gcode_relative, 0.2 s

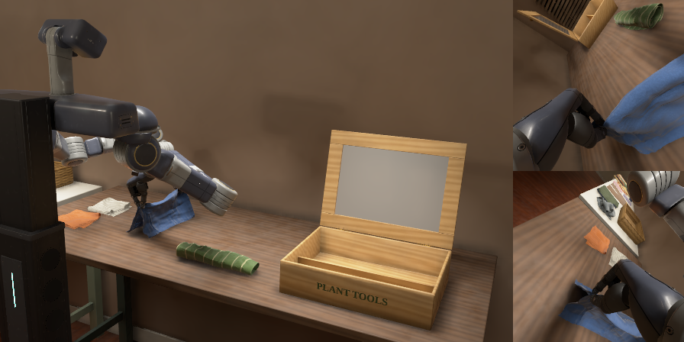R 397 53 938, 12 -1 -99, 5 100 0, 0, tips 14 36 125, 17 50 125, 7 45 63, -10 43 56, -22 42 51. L 618 27 937, 21 -1 -98, 3 100 0, 0, tips 13 -29 124, 18 -42 122, 7 -45 64, -10 -43 56, -22 -42 51. Base. Camera -1009 -1137 1538, 86 44 -25, 46 -89 2

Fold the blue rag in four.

T1 G91 G1 X-7.9 Y-7.9 Z11.9 A0.0 B-0.7 C0.6 S0.0
T2 G91 G1 X-7.8 Y-3.2 Z11.8 A0.1 B0.0 C0.9 S0.0
